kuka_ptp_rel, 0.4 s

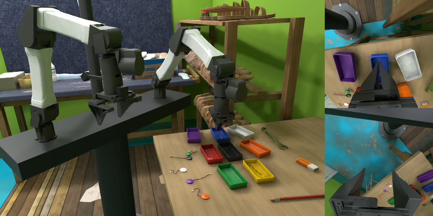R joints 21 9 98 73 90 20, 312 -187 163, 1 0 -100, -1 100 0, 75. L joints 16 46 73 60 90 -25, 465 204 30, 1 -1 -100, 65 76 0, 3. Camera 946 -594 449, -66 67 -34, 73 68 -5

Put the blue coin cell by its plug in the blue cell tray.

L: PTP_REL {A1 0.00, A2 1.41, A3 -0.01, A4 -0.82, A5 0.00, A6 -0.13}
L: GRIP(17.8)
